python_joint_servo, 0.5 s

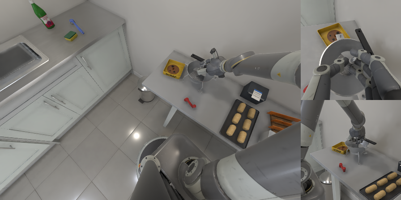R joints -5 19 20 116 45 26 -17, 575 338 1014, 30 56 -77, 95 -26 18, 13, tips 0 -18 175, 30 6 177, 0 19 178, -30 6 177. Torso joints 730. Camera -18 202 1577, 29 32 -90, 74 -67 0
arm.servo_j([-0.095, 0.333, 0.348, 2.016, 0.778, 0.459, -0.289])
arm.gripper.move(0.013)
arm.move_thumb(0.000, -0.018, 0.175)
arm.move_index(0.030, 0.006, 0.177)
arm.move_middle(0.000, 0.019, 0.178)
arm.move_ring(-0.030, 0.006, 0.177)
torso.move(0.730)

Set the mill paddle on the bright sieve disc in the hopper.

arm.servo_j([-0.025, 0.375, 0.408, 2.032, 0.884, 0.441, -0.417])
arm.gripper.move(0.000)
arm.move_thumb(0.000, -0.013, 0.173)
arm.move_middle(0.000, 0.011, 0.175)
